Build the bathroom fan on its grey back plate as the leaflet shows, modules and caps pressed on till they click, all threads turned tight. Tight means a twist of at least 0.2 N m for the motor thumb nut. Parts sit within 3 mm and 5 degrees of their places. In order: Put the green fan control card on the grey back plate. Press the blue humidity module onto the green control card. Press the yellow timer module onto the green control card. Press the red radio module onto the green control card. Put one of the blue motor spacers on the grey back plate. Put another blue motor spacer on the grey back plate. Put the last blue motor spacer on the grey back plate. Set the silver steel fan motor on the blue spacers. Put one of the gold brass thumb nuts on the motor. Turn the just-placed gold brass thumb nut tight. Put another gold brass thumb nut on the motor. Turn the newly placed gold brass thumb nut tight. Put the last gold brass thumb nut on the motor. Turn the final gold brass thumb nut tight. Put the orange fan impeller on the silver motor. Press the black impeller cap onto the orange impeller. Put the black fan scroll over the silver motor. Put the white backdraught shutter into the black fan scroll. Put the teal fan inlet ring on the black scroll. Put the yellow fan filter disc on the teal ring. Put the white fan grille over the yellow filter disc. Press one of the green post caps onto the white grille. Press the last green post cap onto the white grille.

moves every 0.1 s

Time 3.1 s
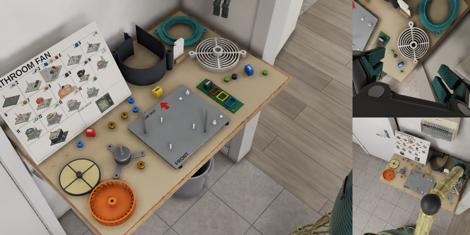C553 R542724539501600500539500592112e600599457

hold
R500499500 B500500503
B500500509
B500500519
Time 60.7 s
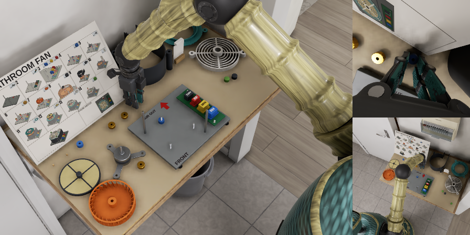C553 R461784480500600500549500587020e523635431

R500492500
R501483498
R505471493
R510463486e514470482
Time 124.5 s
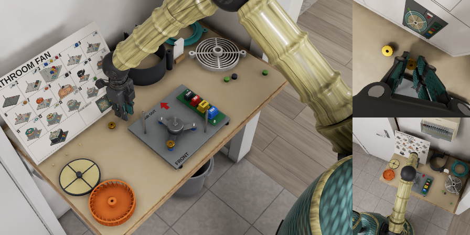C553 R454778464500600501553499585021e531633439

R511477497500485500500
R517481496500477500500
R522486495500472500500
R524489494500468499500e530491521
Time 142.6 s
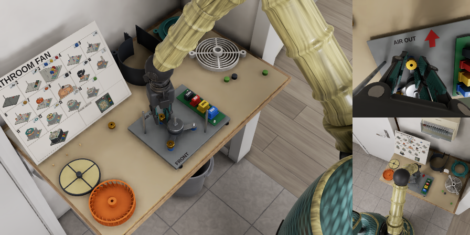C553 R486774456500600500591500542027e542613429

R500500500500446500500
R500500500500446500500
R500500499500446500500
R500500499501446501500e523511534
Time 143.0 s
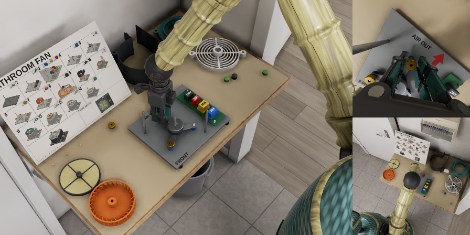C553 R486774456500600499530501595027e552616443

R500500500501446501500
R500500500500447500500
R500500500500447500500
R500500500500446500500
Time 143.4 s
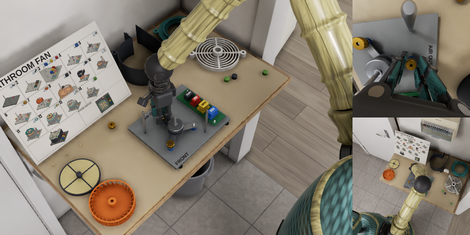C553 R486774456499600500450500587027e562623458

R501500499500446500500e523522531
R501500500500446500500
R500500500500446500500
R500500499500450500500e517521523
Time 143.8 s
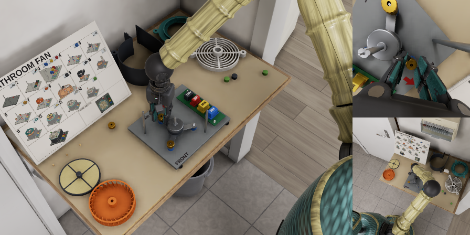C553 R486774457500600499402500522027e571633470

R500500499500469501500
R500500499500489501500
hold
hold
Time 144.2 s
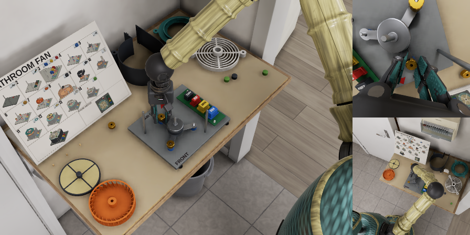C553 R486774456499600500400499493027e575636474

R500500500500501500473
R500500500500506500500
R500500500500524500500
R500500499500544499500
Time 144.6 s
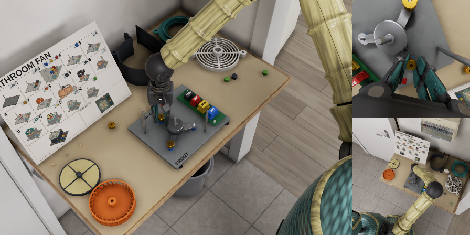C553 R486774456499600499400499510022e573634472

R500500499500553499500e483480477
R500499499500555500500
R500499499500555500500
R500499499500554499500
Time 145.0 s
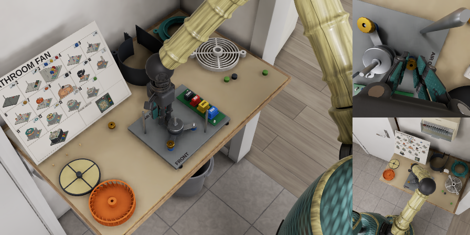C553 R486775456499600499440500580021e565625461

R500499499500554499500
R500499499500554499500e477484469
R500499500500554499500
R500499500499554499500
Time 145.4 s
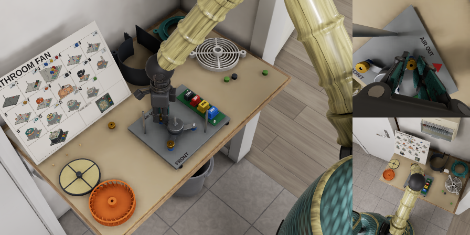C553 R486775456499600500518500598021e554617447

R499499499499554499500
R499499499500554499500
R499499499500554499500
R499499499500554500500
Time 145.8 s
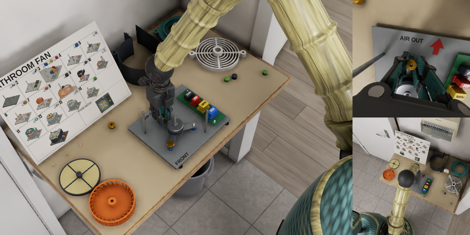C553 R486775456500600499585501553021e544614432

R500499500500554500500
R500499500500554500500e481499471
R499499500500554500500
R499499499500554500500
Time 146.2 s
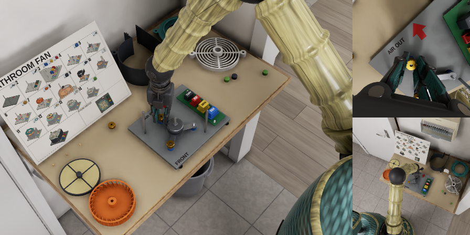C553 R486775456499600500596501473021e536613419

R499499499499554500500
R499499499499554499500
R499499500500554499500
R499499499500550499510e481508468
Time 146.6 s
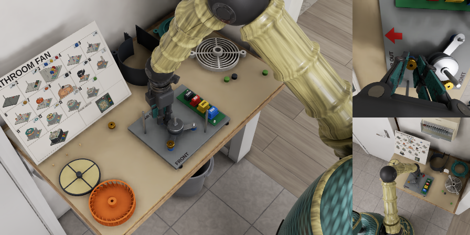C553 R486775456499600499545500410021e526615405

R499499499500530500505
R500500500500505500500
R501500501500478499500
R501500500501456499500
